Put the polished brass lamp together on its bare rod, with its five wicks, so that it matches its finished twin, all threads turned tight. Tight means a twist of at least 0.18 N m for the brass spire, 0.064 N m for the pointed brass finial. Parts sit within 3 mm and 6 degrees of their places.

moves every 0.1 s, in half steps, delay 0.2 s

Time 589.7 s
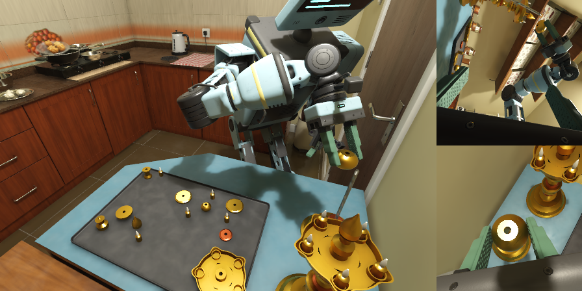C535 R572577341521577439405500468048e489564388 L590615421444479420524403508110e633643539

R515504500
hold
hold
hold
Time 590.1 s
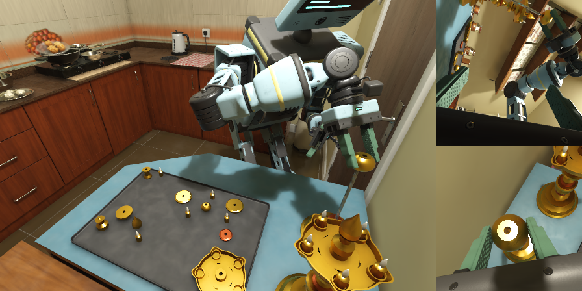C535 R579578341521577439405501468048e496564386 L590615421444479420524403508110e633644539

R501500502
R499504504
R499508504
R499508502
R500508500
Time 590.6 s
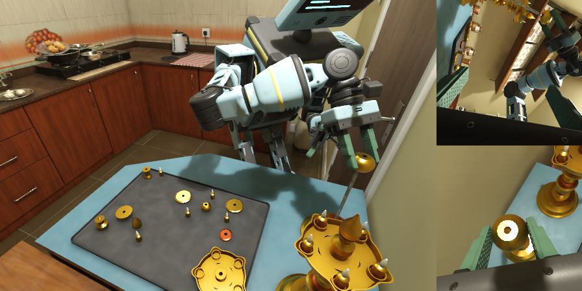C535 R579579342521577439405501468048e496564386 L590615421444479420524403508110e633644539

R500508500
R501506502
R501502502
hold
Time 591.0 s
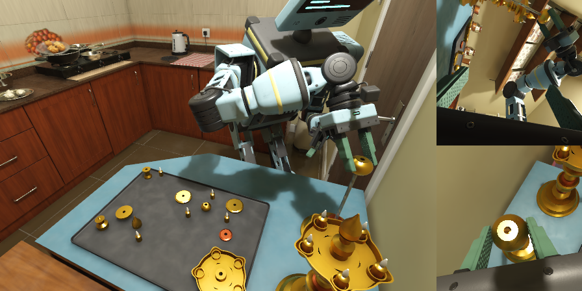C535 R579581342521577439405501468048e496565386 L590615421444479420524403508110e633644539

hold
R500516500
R500538500
R498560501
